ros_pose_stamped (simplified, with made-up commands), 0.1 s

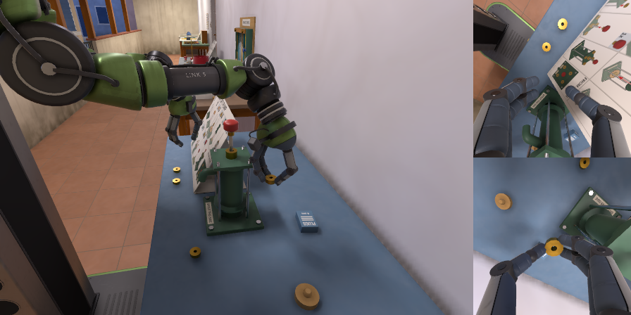R 562 -117 932, 0 0 -100, -63 78 0, 18, tips 0 -17 143, 12 18 146, -12 18 145. L 363 171 920, 0 0 -100, 84 54 0, 41, tips 0 30 145, 12 -28 147, -12 -28 147. Base. Camera 378 -580 1259, 18 86 -49, 98 -20 1
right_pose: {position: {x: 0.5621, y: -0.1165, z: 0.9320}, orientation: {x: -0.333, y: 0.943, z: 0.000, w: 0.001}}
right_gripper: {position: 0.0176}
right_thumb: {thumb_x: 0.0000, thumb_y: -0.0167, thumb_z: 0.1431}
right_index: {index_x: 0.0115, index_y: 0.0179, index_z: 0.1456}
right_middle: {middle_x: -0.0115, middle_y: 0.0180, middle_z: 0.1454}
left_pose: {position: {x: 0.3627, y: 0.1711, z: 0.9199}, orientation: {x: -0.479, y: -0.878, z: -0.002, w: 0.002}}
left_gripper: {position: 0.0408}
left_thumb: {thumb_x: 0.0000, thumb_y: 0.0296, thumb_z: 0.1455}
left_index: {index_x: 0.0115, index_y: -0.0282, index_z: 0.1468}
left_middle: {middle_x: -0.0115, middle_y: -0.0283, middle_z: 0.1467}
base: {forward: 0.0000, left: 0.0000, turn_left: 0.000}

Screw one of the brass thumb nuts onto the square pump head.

right_pose: {position: {x: 0.5789, y: -0.0450, z: 0.9783}, orientation: {x: -0.304, y: 0.953, z: 0.000, w: 0.000}}
right_gripper: {position: 0.0027}
right_thumb: {thumb_x: 0.0000, thumb_y: 0.0097, thumb_z: 0.1299}
right_index: {index_x: 0.0115, index_y: -0.0077, index_z: 0.1337}
right_middle: {middle_x: -0.0115, middle_y: -0.0075, middle_z: 0.1329}
left_pose: {position: {x: 0.3235, y: 0.2034, z: 0.8533}, orientation: {x: -0.445, y: -0.896, z: -0.001, w: 0.002}}
left_gripper: {position: 0.0412}
left_thumb: {thumb_x: 0.0000, thumb_y: 0.0295, thumb_z: 0.1461}
left_index: {index_x: 0.0115, index_y: -0.0287, index_z: 0.1469}
left_middle: {middle_x: -0.0115, middle_y: -0.0287, middle_z: 0.1468}
base: {forward: 0.0001, left: 0.0000, turn_left: 0.000}
